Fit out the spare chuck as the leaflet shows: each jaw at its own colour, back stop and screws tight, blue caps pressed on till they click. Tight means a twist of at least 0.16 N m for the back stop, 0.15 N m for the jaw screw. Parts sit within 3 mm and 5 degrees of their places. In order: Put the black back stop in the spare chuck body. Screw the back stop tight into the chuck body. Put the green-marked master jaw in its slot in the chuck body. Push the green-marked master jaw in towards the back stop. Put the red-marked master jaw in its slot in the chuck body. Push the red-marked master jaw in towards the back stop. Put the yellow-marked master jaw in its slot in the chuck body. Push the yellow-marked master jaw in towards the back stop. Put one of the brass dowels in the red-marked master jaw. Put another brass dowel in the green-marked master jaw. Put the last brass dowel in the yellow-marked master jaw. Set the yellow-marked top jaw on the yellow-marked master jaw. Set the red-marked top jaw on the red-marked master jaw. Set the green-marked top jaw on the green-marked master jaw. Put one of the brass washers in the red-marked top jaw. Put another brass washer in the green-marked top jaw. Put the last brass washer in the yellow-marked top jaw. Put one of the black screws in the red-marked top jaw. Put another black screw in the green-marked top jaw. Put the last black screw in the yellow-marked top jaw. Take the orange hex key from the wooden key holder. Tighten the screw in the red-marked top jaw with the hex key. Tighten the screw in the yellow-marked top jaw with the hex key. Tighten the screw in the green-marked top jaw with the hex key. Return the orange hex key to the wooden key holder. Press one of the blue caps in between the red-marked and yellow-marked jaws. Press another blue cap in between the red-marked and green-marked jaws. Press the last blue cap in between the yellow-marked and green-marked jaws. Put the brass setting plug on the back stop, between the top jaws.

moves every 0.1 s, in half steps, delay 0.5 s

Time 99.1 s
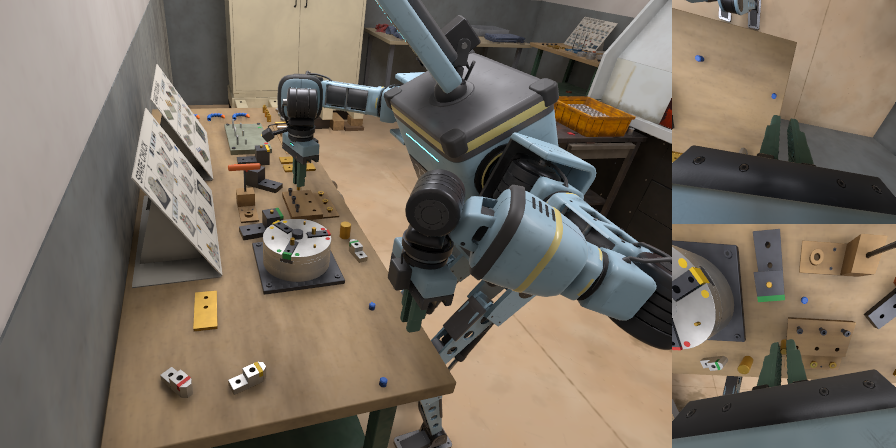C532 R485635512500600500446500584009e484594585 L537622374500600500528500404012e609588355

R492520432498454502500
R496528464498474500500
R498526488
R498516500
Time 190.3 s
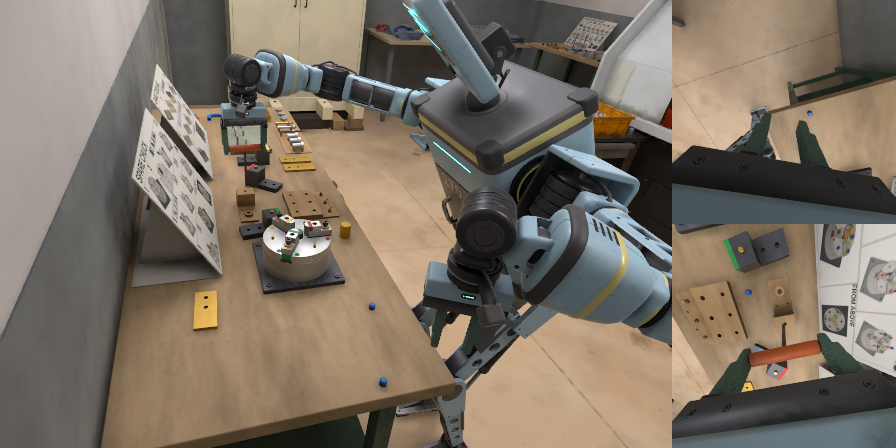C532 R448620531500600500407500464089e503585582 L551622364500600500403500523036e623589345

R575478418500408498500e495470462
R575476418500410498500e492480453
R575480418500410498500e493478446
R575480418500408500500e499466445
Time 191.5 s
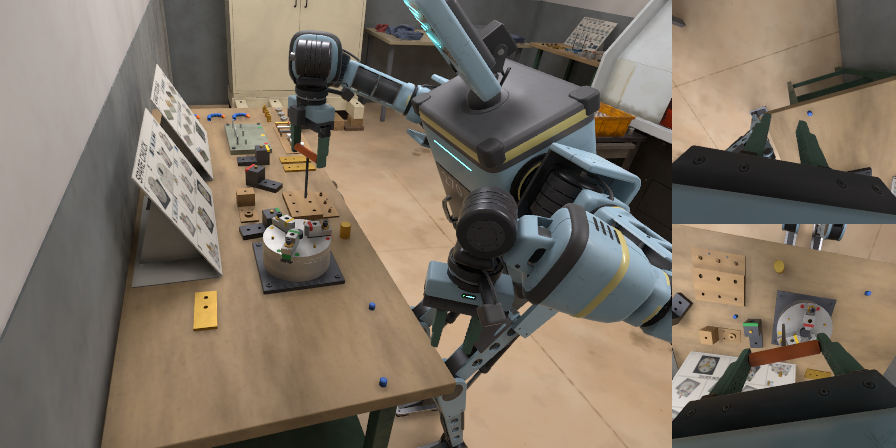C532 R494602480500600500567500426089e500567556 L551622364500600500403500523036e623588345

R498506502500500500500
hold
hold
R500500500
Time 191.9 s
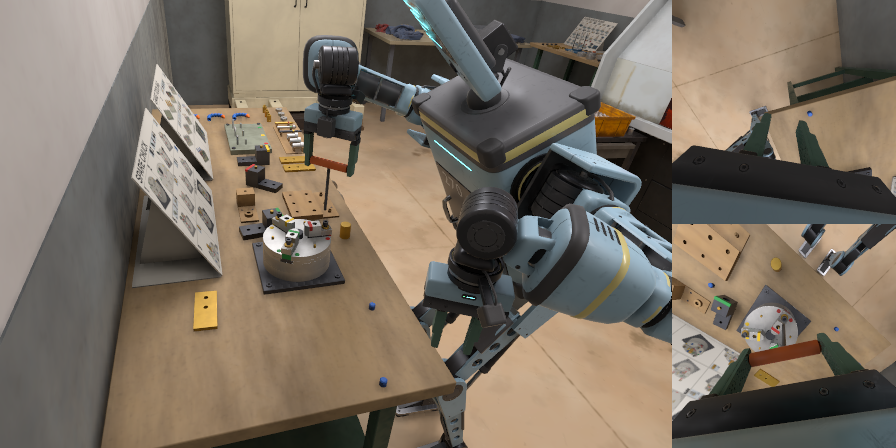C532 R504603469500600500592500461089e500567543 L551622364500600500403500523036e623588345

hold
hold
hold
R500506500500520500500
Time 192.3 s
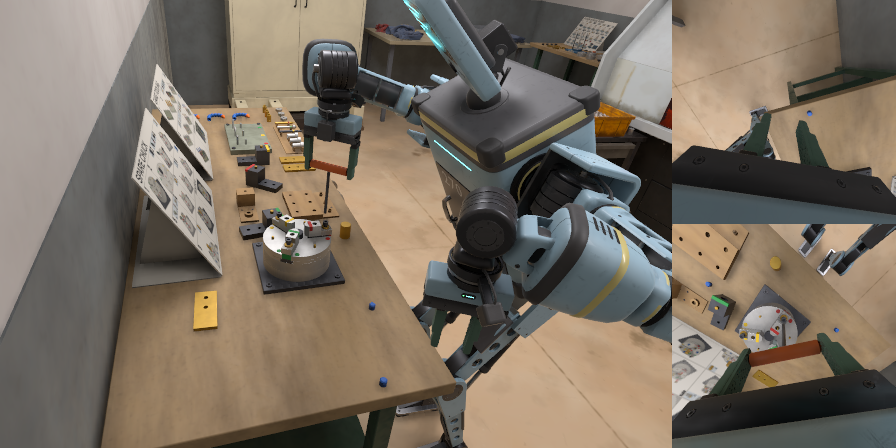C532 R504604469500600500592500461089e500568543 L551622364500600500403500523036e623588345

R500512502500540500500
R503518504500556500500e501494508
R503520504500566500500
R502518502500560500500
R500516502500544500500
R500514502500524500500
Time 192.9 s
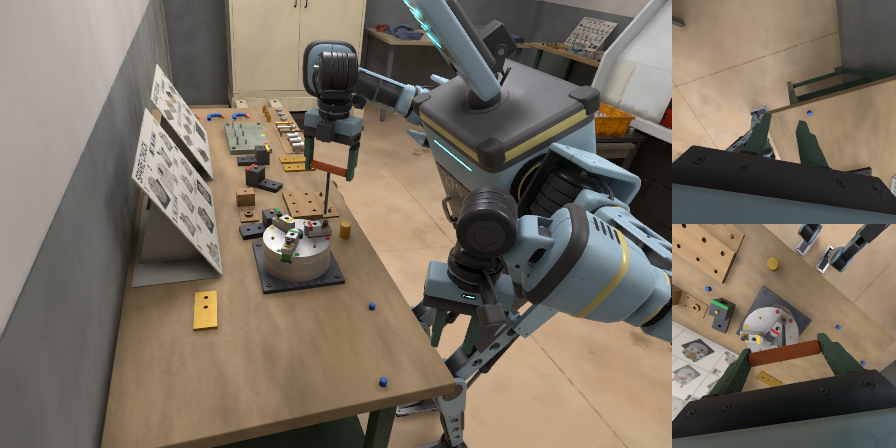C532 R504605469500600500588500452089e500568543 L551622364500600500403500523036e623588345

R500514500500516500500
R500510500500550500500e502492502
R500510498498592498500e505484503
R498510498498614498500e505484505
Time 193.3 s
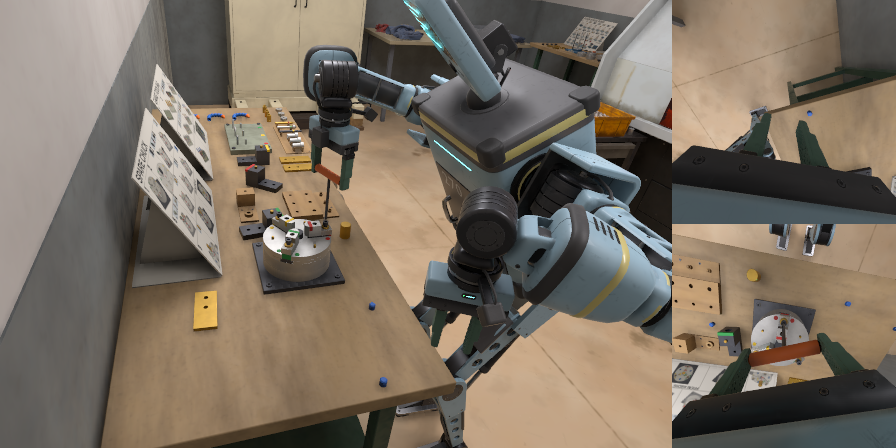C532 R504609469500600500560500420089e500568545 L551622364500600500403500523036e623588345

R498510498500618498500e507480503
R498510498500618500500e509476503
R498510498500620500500e509478503
R498510500500620500500e509480503
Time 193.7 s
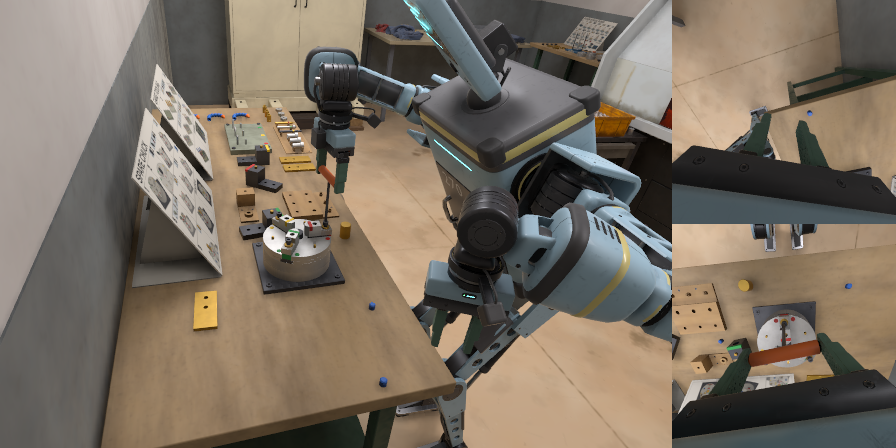C532 R504610470500600500532500405089e500567545 L551622364500600500403500523036e623588345

R498510500500620500500e509480503
R498510500500618502500e511476502
R498510500500618502500e512474500
R496510501500620500500e514472500
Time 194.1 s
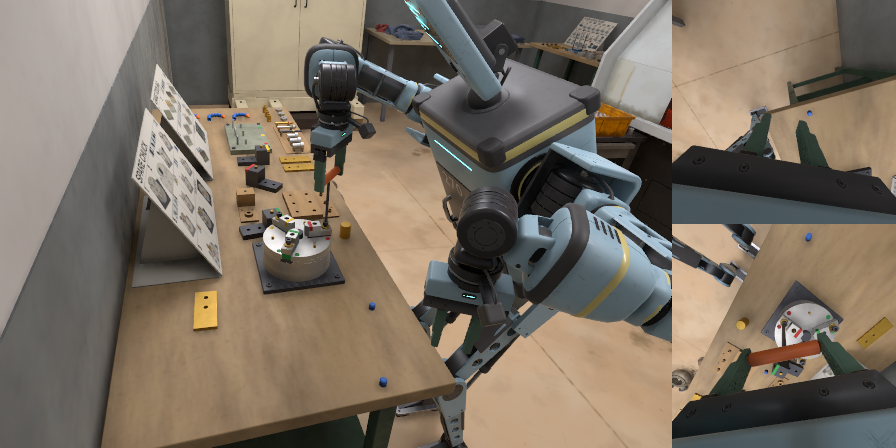C532 R504610469500600500448500415089e502562546 L551622364500600500403500523036e623588345

R496510503500620500500e514472500
R498510502500620502500e516472497
R498510502502618502500e517470495
R498510502502618500500e519468495
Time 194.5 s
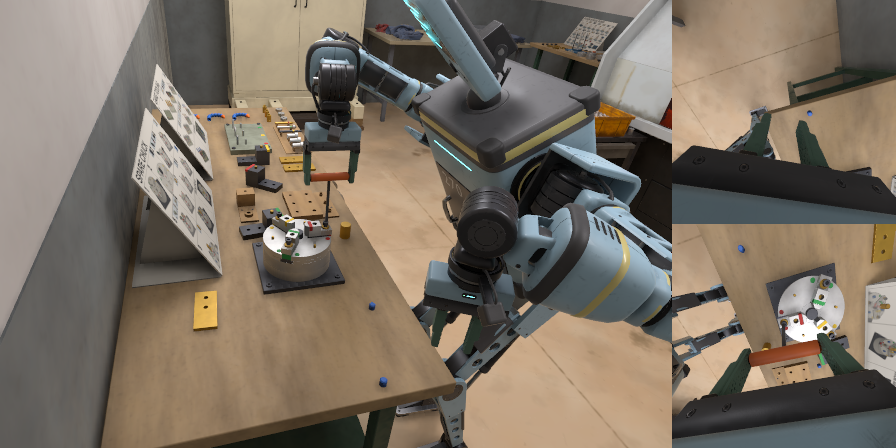C532 R504610469500600500401500487089e504557546 L551622364500600500403500523036e623588345

R499510504502620500500e521466492
R499510504502620502500e523468490
R499510504502618502500e526466487
R498510502502618500500e528466485
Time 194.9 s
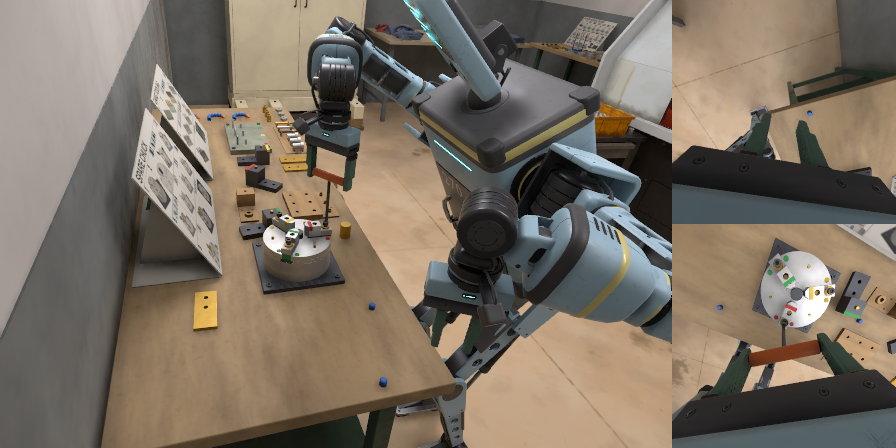C532 R504610469501600499420501560089e507551546 L551622364500600500403500523036e623588345

R500502502500610500500e528466487
R500498502500566502500
R500492500502516502500e500500500
R500486500502488500500e485518507
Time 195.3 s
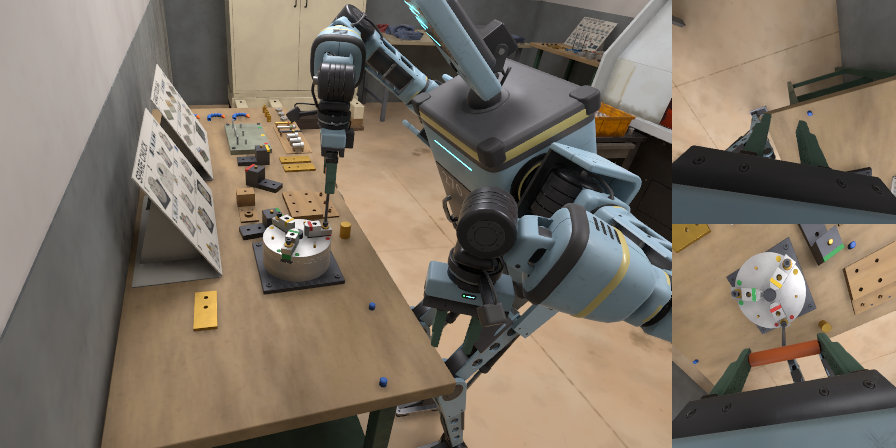C532 R504611470500600499507501600089e512544545 L551622364500600500403500523036e623588345

R500482500500470500500e474532513
R500486500500436500500e456558516
R498492500500404500500
R496498499500388500500
